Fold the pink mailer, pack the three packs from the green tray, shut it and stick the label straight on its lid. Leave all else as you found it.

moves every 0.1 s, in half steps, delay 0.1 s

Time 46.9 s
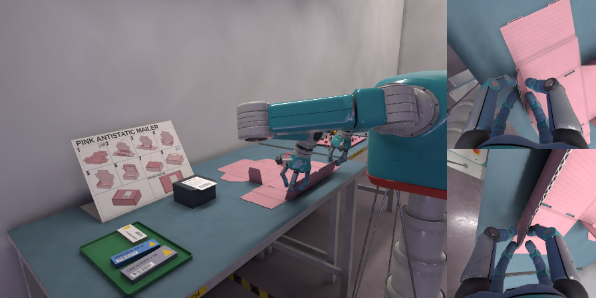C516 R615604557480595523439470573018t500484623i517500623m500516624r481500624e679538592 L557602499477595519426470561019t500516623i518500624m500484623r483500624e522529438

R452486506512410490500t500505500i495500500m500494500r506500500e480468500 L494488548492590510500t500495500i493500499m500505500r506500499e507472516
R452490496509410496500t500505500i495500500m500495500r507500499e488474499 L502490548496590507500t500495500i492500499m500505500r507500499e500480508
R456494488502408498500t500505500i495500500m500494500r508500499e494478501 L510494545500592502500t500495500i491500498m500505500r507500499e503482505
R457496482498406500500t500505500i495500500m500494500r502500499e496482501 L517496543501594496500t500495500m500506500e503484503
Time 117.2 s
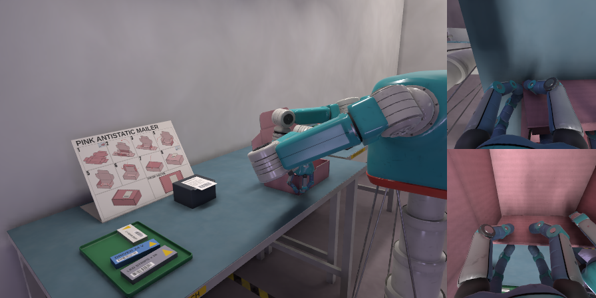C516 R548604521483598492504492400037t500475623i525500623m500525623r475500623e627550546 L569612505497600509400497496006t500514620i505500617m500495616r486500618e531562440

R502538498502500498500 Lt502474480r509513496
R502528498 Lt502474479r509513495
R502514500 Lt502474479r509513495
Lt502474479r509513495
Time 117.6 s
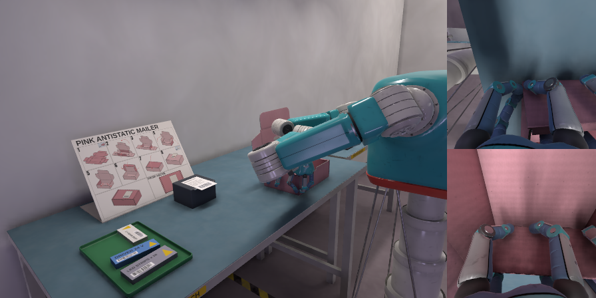C516 R549612521484599493504493400037t500475623i525500623m500525623r475500623e627553543 L569612505497600509400497496006t500514620i505500617m500495616r486500618e531562440

R500496498 Lt502474480r509513496
Rt500506500i495500500m500495500r505500500 Lt502474480r509513496
Rt500512500i488500500m500488500r512500500 Lt502474480r509513496
Ri488500500m500488500r512500500 Lt502474479r509513495
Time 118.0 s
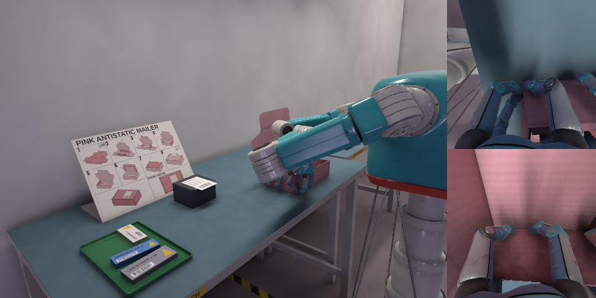C516 R548612521484599493504493400028t500480624i521500624m500522623r478500624e627553543 L569612505497600509400497496006t500514620i505500617m500495616r486500618e531562440

Rt500505498i493500497m500493497r507500497 Lt502474479r509513495
Rt500511492i483500489m500484490r516500490 Lt502475480r509513495
Rt500517488i476500483m500478484r522500484 Lt502475480r508513496
Rt500512492i482500489m500484490r516500490 Lt503474479i479497481r509515495
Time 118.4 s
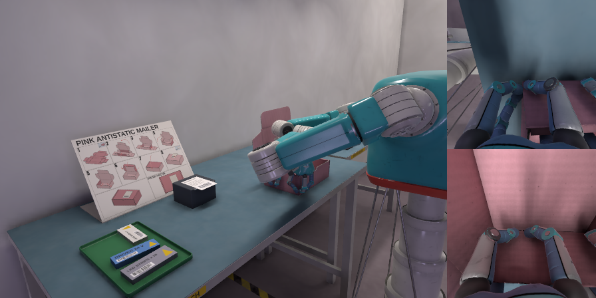C516 R549612521484599493504493400011t500488620i514500621m500512620r487500620e627553543 L569612505497600509400497496002t500510618i505500617m500495616r486500618e531562440

R500496498502502498500t500513492i476500484m500480487r521500486 Lt503476480i479500482r510513495
R500496498503502497500t500516490i473500480m500477483r525500482 Lt503477480r510513495
R500496498503500497500t500518487i470500475m500474479r528500478 Lt503478482r510512495
R500496498502500498500m500474480 Lt503479482r511512495
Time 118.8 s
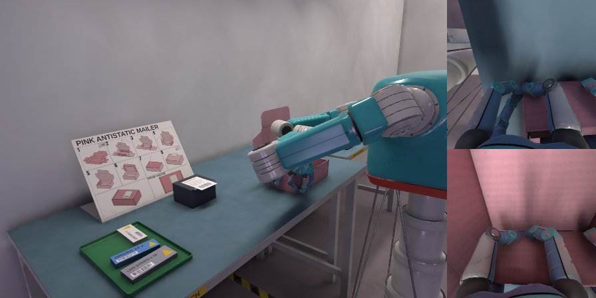C516 R549612521487599495504495400010t500488620i514500621m500512619r488500620e626551541 L569612505497600509400497496001t500510618i505500617m500495616r486500618e531562440

R500496498502502500500r527500479 Lt503478482r511512495
R500496498502502500500 Lt503478482r511513495
Rt500517488 Lt503478482r511513495
Lt503478482r511513495
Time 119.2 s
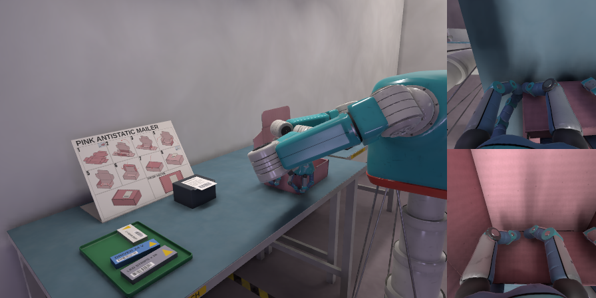C516 R549612521487599496504497400010t500489620i514500621m500512619r488500620e626551541 L569612505496600509400497496001t500510618i505500617m500495616r486500618e531562440

Lt503478482r511513495
Lt503478482r511513495
R500498500 Lt503478482r511513495
R500500500495500505500 Lt503478482r511513495
R500502500490500508500 Lt503478481r511513494
R502502500490500510500 Lt503478481r511513494
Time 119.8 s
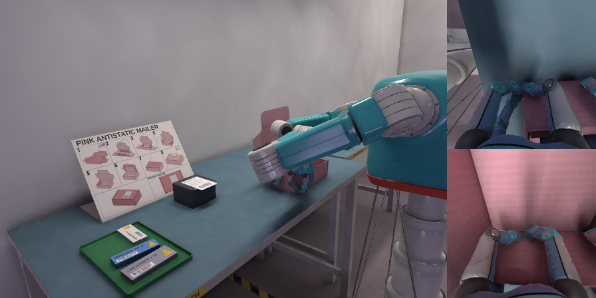C516 R548613521484598492505492400010t500489620i514500621m500512619r488500620e627552543 L569612505496600509400497496001t500510618i505500617m500495616r485500618e531562440

R502502500492502510500t500512492i477500484m500481487r520500486 Lt503478481r511513494
R502500500t500504498i492500497m500494497r507500497 Lt503478481r511513494
R502498500500502502500t500499500i500500501m500501500r499500500 Lt503478481r511513494
R502498500502500498500t500498500i502500501m500502500r498500500 Lt503478482r511513494
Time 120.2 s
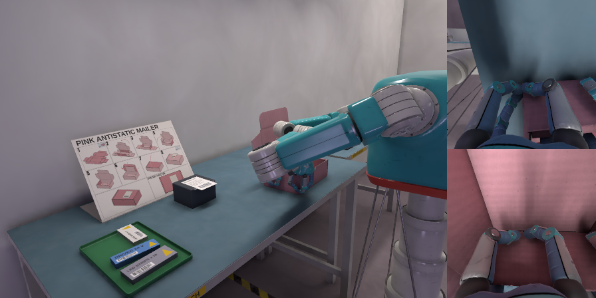C516 R549613521482598490505490401013t500487620i515500621m500514620r486500621e629554546 L569612505497600509400497496001t500509618i505500617m500495616r485500618e531562440

R504496501t500497500i503500501m500502500r497500500 Lt503478481r512513494
R503496503t500496500i505500500m500504500r496500500 Lt503479482r512513494
R503492503502502500500t500492502i508500501m500508502r493500501 Lt503479482r512513494
R502474500t500492502m500510502r491500501 Lt503479482r512513494
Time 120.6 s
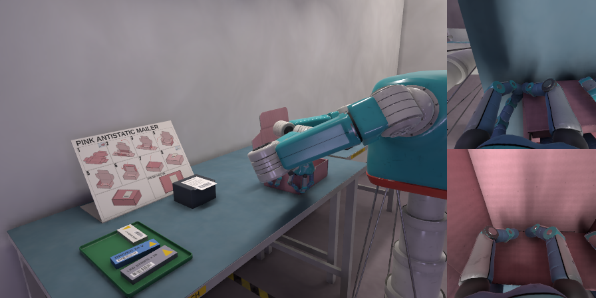C516 R549612522482598491504492400025t500481621i521500622m500519621r480500622e629554546 L569612506497600509400497496001t500509618i505500617m500495616r485500618e531562440

R500454500500500500500t500494502m500508502r491500502 Lt503479482r512513494
R500436500i503500501m500504501r496500501 Lt503479482r512513494
R500426498498500502500t500498501m500501501r499500501 Lt503479482r512513494
R501432496e498468518 Lt503479482r512513493
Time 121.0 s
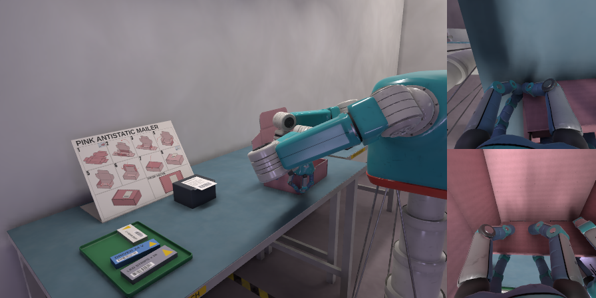C516 R549600522482598490504491401035t500477623i524500623m500525623r475500623e628549549 L569612505497600509400497496001t500509618i505500617m500495616r485500618e531562440

R502450498498500502500t500504500i496500500m500496500r504500500e500474516 Lt503479482r512513493
R502470498495500503500t500504500m500495500r505500500 Lt503479482r512513493
R500486498492500507500t500504500i496500500m500495500r505500500 Lt503479482r512513494
R500494498490498510500t500504500i496500500m500495500r505500500 Lt503479482r512513494
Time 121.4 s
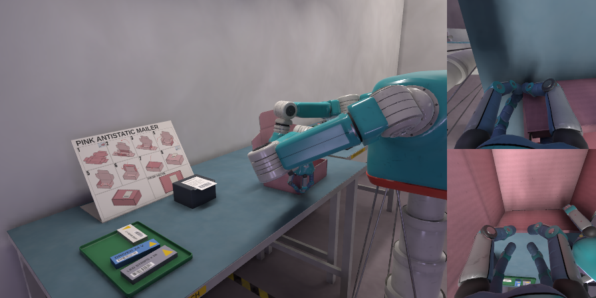C516 R549593521478597486505487401027t500480623i521500623m500520623r479500623e629546552 L569612505497600509400497496000t500509618i505500617m500495616r485500618e531562440

R502494498485498511500t500504500i496500500m500495500r505500500 Lt503479482r512513494
R502494498485498513500t500504500i496500500m500495500r505500500 Lt503479482r512513494
R503496497485498513500t500504500i496500500m500495500r505500500 Lt503479482r512513493
R502496498487500512500t500504500i496500500m500495500r505500500 Lt503479482r513513493
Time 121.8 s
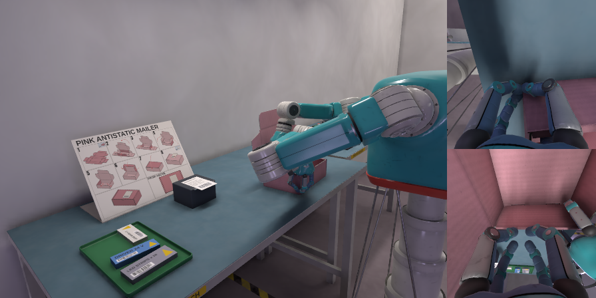C516 R549592521471592476508477403018t500485623i517500623m500516623r484500623e633551557 L569612505497600509400497496000t500509618i505500617m500495616r485500618e531562440

R502498498490500508500t500504500i496500500m500495500r505500500 Lt503479482r513513493
R502498498t500504500i496500500m500495500r505500500 Lt503479482r513513493
R500496498498500502500t500504500i496500500m500495500r505500500 Lt503479482r513513493
Rt500504500i495500500m500494500r506500500 Lt503479482r513513493
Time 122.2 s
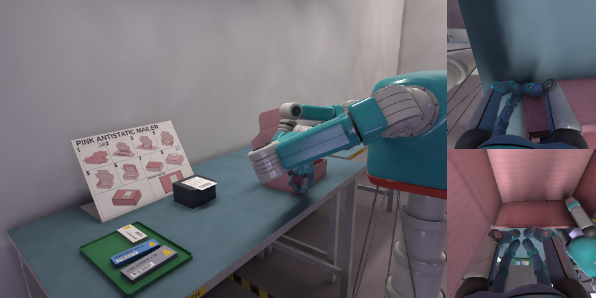C516 R549592521467590471509473404006t500490623i512500623m500510624r490500624e635553559 L569612505497600509400497496000t500509618i505500617m500495616r485500618e531562440

R502498498t500504500i495500500m500494500r506500500 Lt503479482r513513493
Rt500504500i495500500m500494499r506500499 Lt503479482r513513493
Rt500505500i495500500m500495499r506500499 Lt503479482r513513493
R500502498500496500500t500505500i494500500 Lt503479482r513513493
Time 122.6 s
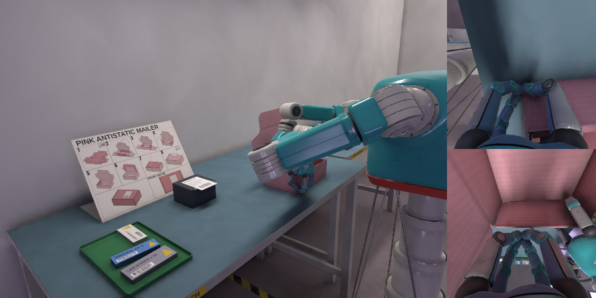C516 R549592521467590471509473404001t500493624i509500624m500507625r492500625e635553559 L569612505497600509400497496000t500509618i505500617m500495616r485500618e531562440

R502506498500492500500t500503498i495500498m500494497r506500497 Lt503479483r513513493
R502510500500492500500t500506497i491500496m500490495r511500495 Lt503479483r513513493
R502512500500494500500i491500495 Lt503479483r513513493
R502514498 Lt503480483r513513493
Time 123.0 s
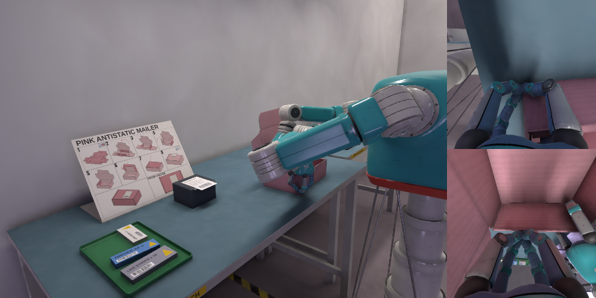C516 R549595521469590469514472405000t500494624i508500624m500506625r493500625e635554558 L569612505497600509400497496000t500509618i505500617m500495616r485500618e531562440

R500516498t500506497 Lt503480483r513513493
R500518500502500500500 Lt503479483r513513493
R500520500t500511493i485500491m500483490r518500489 Lt503479482r513513492
Rt500521486i472500479m500469476r532500475 Lt503479482r514513492
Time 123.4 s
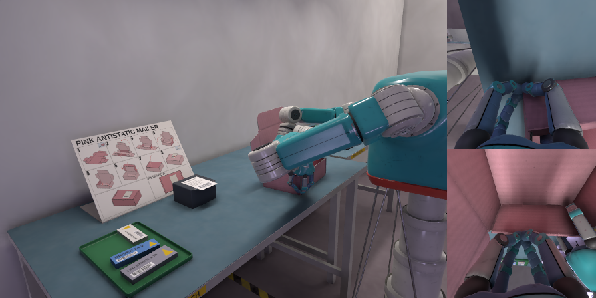C516 R549596521468590469514473405000t500494624i506500623m500506625r493500625e636555558 L569613505496600509400497496000t500509618i505500617m500495616r484500619e531562440

Rt500528477i463500465m500460461r540500460 Lt503479483r514513492
R500516500 Lt503480483r514513492
Lt503480483r514513492
Lt502485489i484500488m500516488r511505494
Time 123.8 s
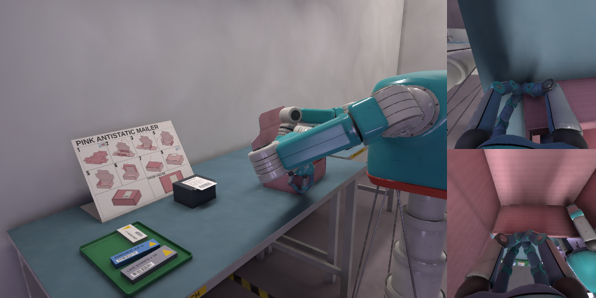C516 R549596521468590469514473405000t500496623i505500622m500505624r494500624e636555558 L569613505497600509400497496000t500509618i505500617m500495616r484500619e531562440

R500518500 Lt501495497i495500497m500505497r503503499
R500522500 Lt500499500i499500500m500501500r501500500
R500526502 Lt500499500i499500500m500501500r501500500
R502532502 L500496502t500498499i498500499r501500499
R502536502 Lr501500499
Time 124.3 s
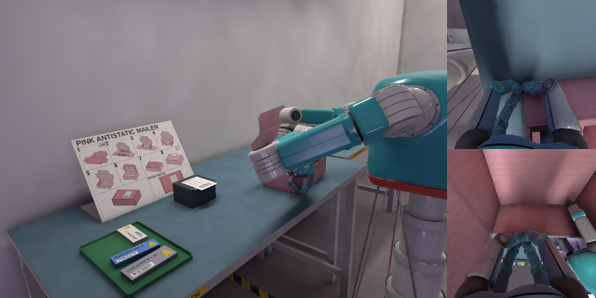C516 R549597520467589469515472405000t500496623i505500622m500505624r494500624e636555558 L569612505496600509400497496005t500511620i507500619m500493618r483500620e531562440

R503540505 Lt500497498
Lt500496497r502500499
R505536507
R503522505 Lt500495496
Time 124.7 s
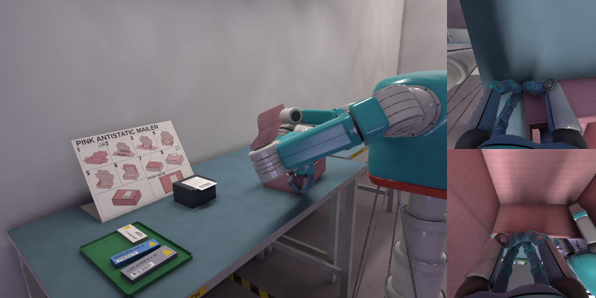C516 R549597520467589468515472405000t500496623i505500622m500505624r494500624e636556558 L569612505496600509400496496005t500511619i507500619m500493618r483500619e531562440

R503504505
R502484502 Lr503500498
R500468500 Lt500495496
R500470498m500462462 Lt500495497m500502499
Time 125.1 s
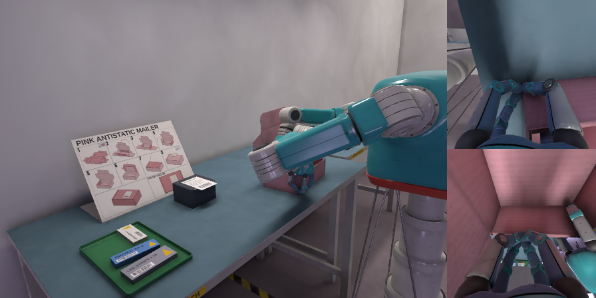C516 R549595521469590469514473405000t500496623i505500623m500505624r494500624e635554558 L569612506496600509400497496003t500510618i507500618m500493618r483500619e531562440

Li498500498m500502498r504500498
hold
Lt500495497
Li498500499r505500499
Rt500524481i467500470m500465467r536500466 L500498498t500497497i499500499m500500499r503500499
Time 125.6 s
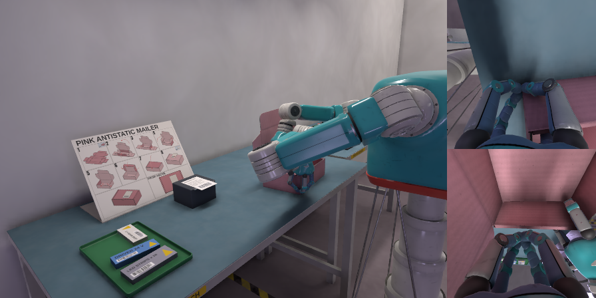C516 R549593521469590470514473405000t500496623i506500623m500505624r494500624e635553558 L569612506496600509400497496003t500509618i508500618m500493617r483500619e531562440

Rt500518487i474500480m500472477r529500477 Lt500506500i511500502m500489502r495500501
Rt500512492i483500489m500480486r520500486 Lt500511503i515500504m500485504r490500503
Rt500505497i493500496m500490494r510500494 Lt500515504i515500504m500485505r486500504
Rt500503498i496500498m500494496r507500496 Lt500512504i510500503m500489503
Rr507500496 Lt500507503i506500502m500494502r496500502
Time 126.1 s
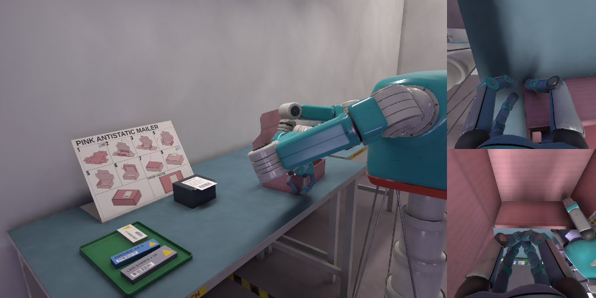C516 R549593521469590470514473405000t500494623i507500623m500506624r493500625e635553558 L569612506496600509400497496029t500522621i521500621m500479621r473500622e531562440

Rt500503497i495500497 Lm500496502r502500501
Ri495500497 L502496498i502500501m500498501r504500500
Rm500493496
Rr507500496
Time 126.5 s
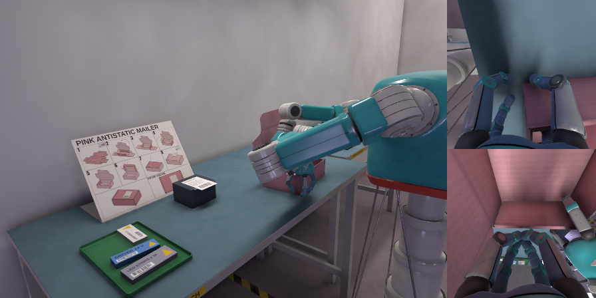C516 R549593521469590470514473405000t500493623i507500623m500507624r493500625e635553558 L569612506496600509400497496039t500526623i525500623m500474623r473500623e531562440

L502494498i501500500
L503472497
L505440497
Ri496500498 L507416497
